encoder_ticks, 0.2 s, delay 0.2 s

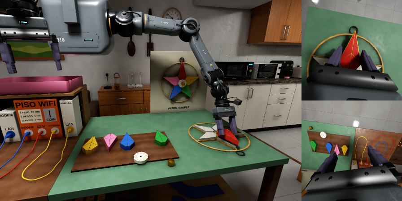R joints 120 4 -114 96 -62 26 -22, 458 36 377, 2 6 -100, 42 -91 -4, 94. L joints 35 90 -103 72 4 13 -83, 280 740 62, 45 8 -89, 12 -99 -3, 57. Torso joints 722. Base. Camera 885 326 396, -96 6 -27, 6 100 0
3412,2096,755,3136,1341,2346,1797,94,2452,3069,879,2868,2092,2199,1100,57,722,0,0,2048

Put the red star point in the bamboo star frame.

3412,2096,755,3136,1341,2346,1797,94,2440,3053,871,2850,2113,2199,1110,54,722,0,0,2048
